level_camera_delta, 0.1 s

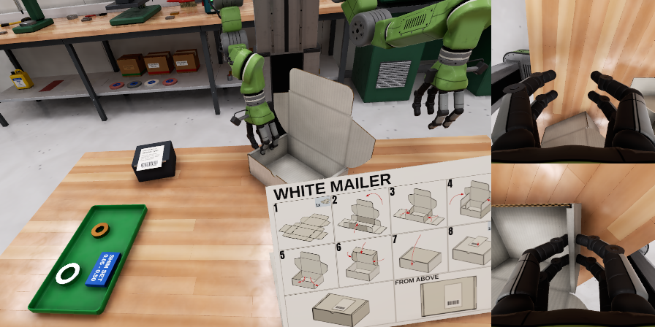R 8 530 715, 12 98 -17, -58 21 79, 3, tips 19 -9 146, 18 10 145, -18 10 145, -18 -9 146. L 456 431 658, 0 100 0, 6 0 -100, 52, tips 19 34 147, 18 -34 146, -18 -34 146, -18 34 147. Base. Camera 601, -6 63 77, 99 10 0

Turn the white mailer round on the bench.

R507501514500532499497t500526484i500463476m500464476r500537474 L500500500500500500501t500501500i500500500m500500500r500501500 B500500500
